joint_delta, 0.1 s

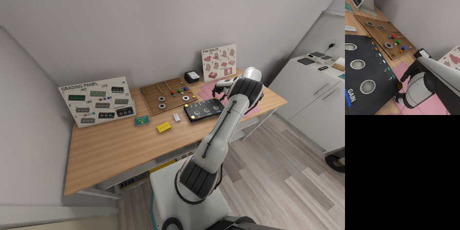R joints 59 52 62 18 80 -121, 532 -522 59, 0 2 -100, 92 39 0, 24, tips 21 35 177, 22 98 178, 9 61 105, -14 57 94, -30 55 84. Torso joints 471. Base. Camera 11 122 732, 58 -25 -78, -40 -92 0

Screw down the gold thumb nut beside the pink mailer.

R494484524509482504499t500500500i500498500m500500500r500501499l500500500 B500500500
